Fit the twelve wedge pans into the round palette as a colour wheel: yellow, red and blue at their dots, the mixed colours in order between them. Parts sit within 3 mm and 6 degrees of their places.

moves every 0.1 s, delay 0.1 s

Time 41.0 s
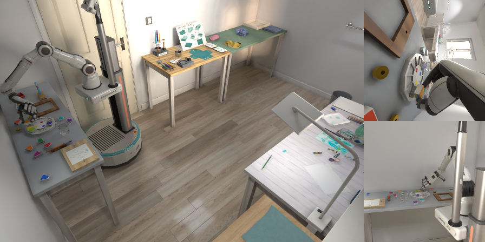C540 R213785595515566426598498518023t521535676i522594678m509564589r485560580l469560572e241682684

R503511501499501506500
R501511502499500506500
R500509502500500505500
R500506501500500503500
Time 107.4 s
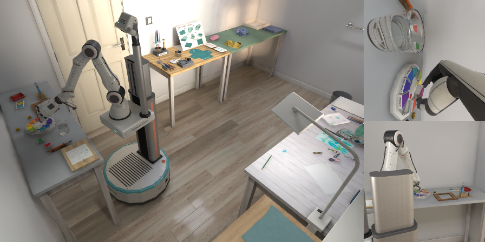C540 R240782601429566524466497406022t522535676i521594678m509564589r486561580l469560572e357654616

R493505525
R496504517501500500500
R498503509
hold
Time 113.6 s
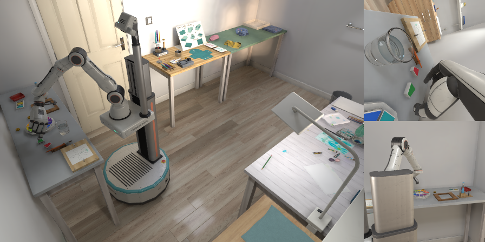C540 R250783555458583463563498423048t521518677i521614678m509562606r486557594l470556584e334665611

hold
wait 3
R502500500
hold
hold
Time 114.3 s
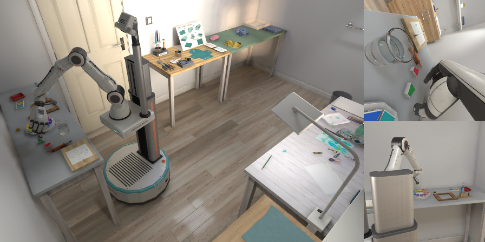C540 R250784555458583463563497423048t521518677i521614678m509562606r486557594l470556584e334665611

hold
R502508500t500506500i500495500
R502518500500499500500t500511500i500489500
R502525499t500512500i500488500
R502524499t500511500i500488500
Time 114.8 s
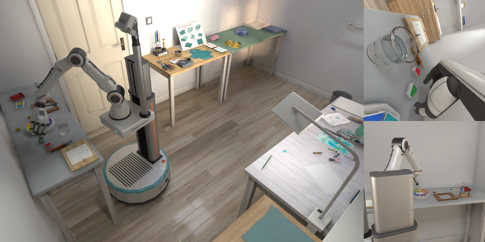C540 R251787555458583463564497423040t521524677i521609678m509562606r486557594l470556584e332666611

R502518500t500510500i500489500
R502510501t500509500i500495500
R501504501t500503500i500496500
Rt501501499m500500499r500500499
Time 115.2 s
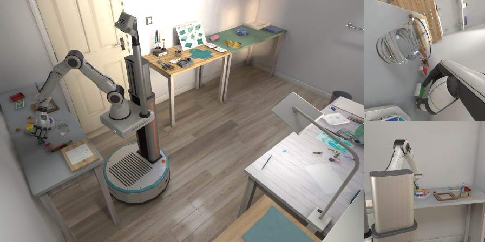C540 R251795555458583462564497423022t521536677i521597678m509562605r486557594l470556584e328669610

R501501500t501505498i501491498m500500496r500501497l500500497
Rt502510498i502487497m500499495r500500496l501500496
R501500500t502511498m500500495r500500496l501501496
Rt502512498i502488497m500500495r500500496l501501496
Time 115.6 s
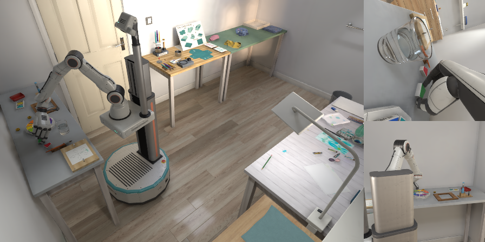C540 R251796555458583462564497423021t521536676i522595678m509562602r486557591l470556582e328669610

Rm500500496r500500496l501501497
Rm500500496r500501496l500501497
R501498500i501488497m500500496r500501496l500501497
R500490502m500500496r500501496l500501497
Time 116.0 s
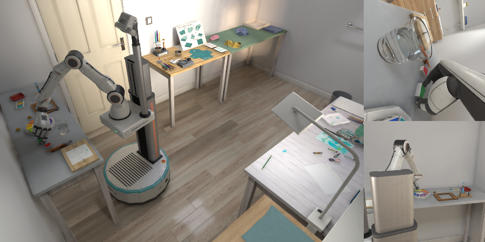C540 R251796555458583462564497423021t521536676i522595678m509562596r486557586l470557577e328669610

R498479505500502500500m500500496r499501496l500501497
R492472513500509500500
R487471522500515500500m500501497r499502498l500501498
R481479531500520500500
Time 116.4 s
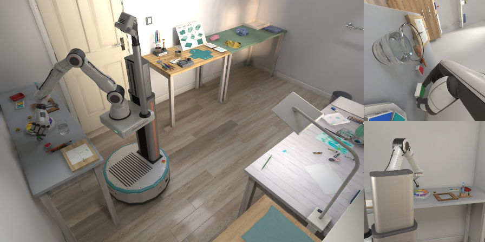C540 R249789558456583465559497419021t522536676i521595678m509562591r486559581l469559573e332666612

R477490534500523500500
R479498531500521500500m500501500r500502499
R483501526500517500500
R488503519500513500500
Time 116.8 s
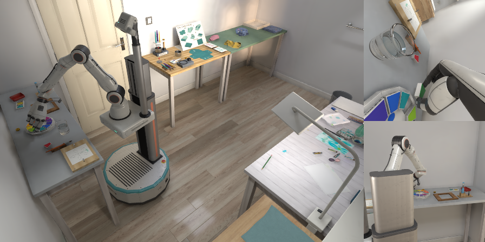C540 R240783572448583480532497405022t522536676i521595678m509563589r486560580l469559572e338662616

R492503512501509501500
R496502506501505501500
R499500503
hold
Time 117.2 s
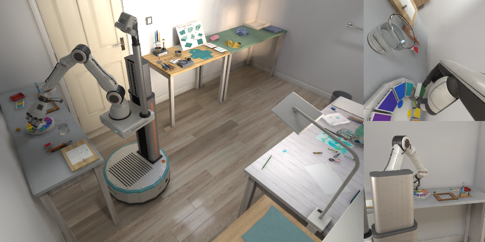C540 R235785578446583488518497402022t522536676i521595678m509564589r486561580l469559572e338662617

hold
hold
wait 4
R500503500499500501500
R499508499498500501500
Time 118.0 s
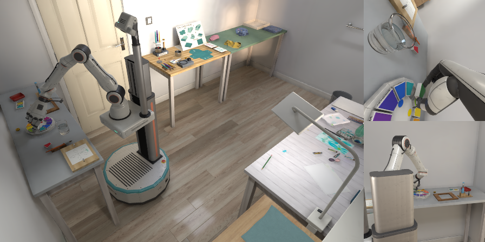C540 R235785578445583488518497402022t522536676i521595678m509564589r486561580l469559572e338662617

R500511499496500500500
R500510500495500500500
R501508501496500500500
R501506500497500500500
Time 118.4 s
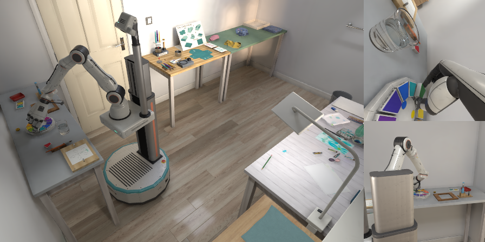C540 R235789578445582484518493402022t522536676i521595678m509564589r486561580l469559572e334664618

R501503501
R501502503
R500500503502500500500
R500500502505500500500
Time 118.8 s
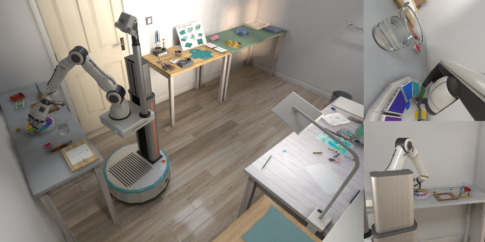C540 R235791578445582482518490402022t522536676i521595678m509564589r486561580l469559572e332666618

R501500499507500501500
R502501498507500501500
R502500498505500501500
hold
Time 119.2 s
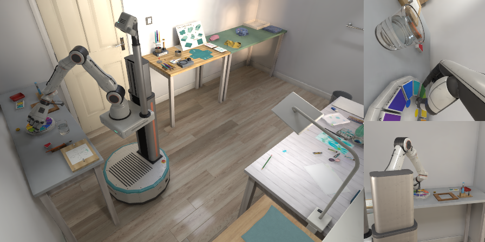C540 R235792579445582489518499402022t522536676i521595678m509564589r486561580l469559572e334664617

hold
hold
R501500500t500509498i501491498
Rt500503499i500497499
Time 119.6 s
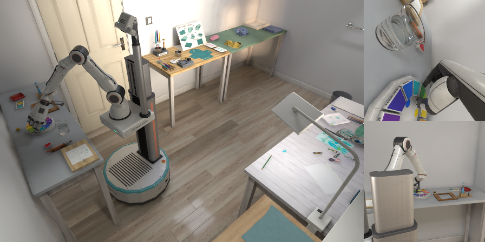C540 R235792578444582490518500402022t522536676i521595678m509564589r486561580l469559572e335664616

Rt500499500i500501500
Rt500499500i500501500
Rt500498500i500502500
R501498500t500498500i500502500
R501494500t500495500i500506500m500499502r500499502l500499502
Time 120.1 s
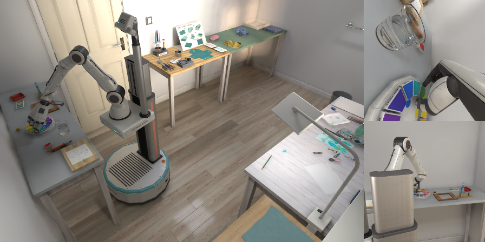C540 R235792578444582490518500402025t521534676i521597678m509564589r486561580l469559572e335664616

R501490500t500490500i500511500m500499508r500500505
R502485498500501498500t500486500i500515500m500497510r500497508l501497507
R504480495500503495500m499499510r500499504l501499504
R507479490501507490500m499500507r500496506l502497505
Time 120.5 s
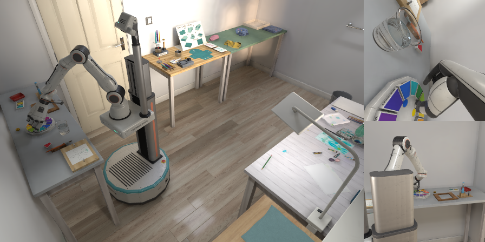C540 R235788578445583490517500402040t521524677i521609678m509562597r486560585l469557576e337663616

R510481485501510485500m500501505r500497505l501498504
R512484481501512481500l501498504
R513488480500514478500r500500503
R513492480498515478500m500500501r500501502l500501502
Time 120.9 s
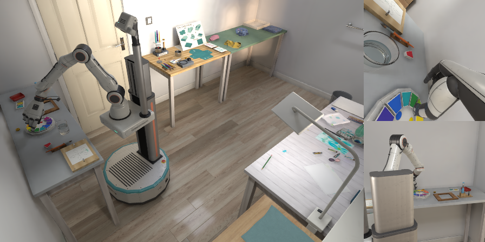C540 R240781573463593498504500400049t521518676i521614678m509562605r486556591l470554582e342660613

R514495480496515477500
R514497481495514477500l500501502
R513499481494514478500
R513501482493515478500
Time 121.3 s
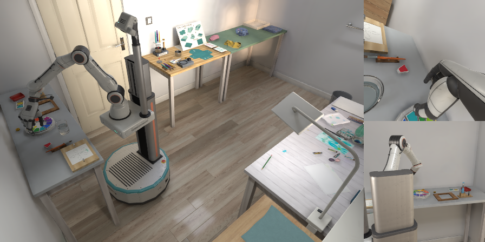C540 R247779564496600499481499402049t521518676i521614678m509562605r486557593l470555584e339662610

R514503482492515478500
R514504483491514479500
R514505484490514480500
R513506487490513482500
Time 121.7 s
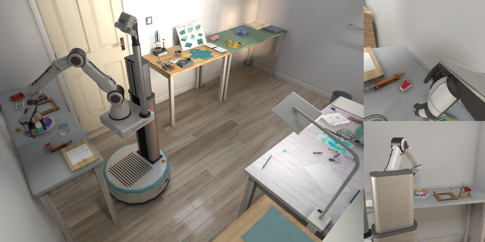C540 R254780555526596487460498408049t521518676i521614678m509562605r486557594l470555585e333666609

R510506490491510486500
R508506493493507490500
R506505495496505494500
R504503497498503497500
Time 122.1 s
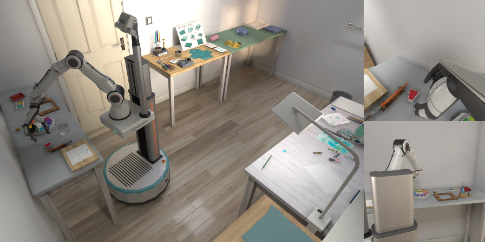C540 R259782550543585470446498416049t521518676i521614678m509562605r486557594l470555585e328669610

R502501499499501499500
hold
hold
R501499500
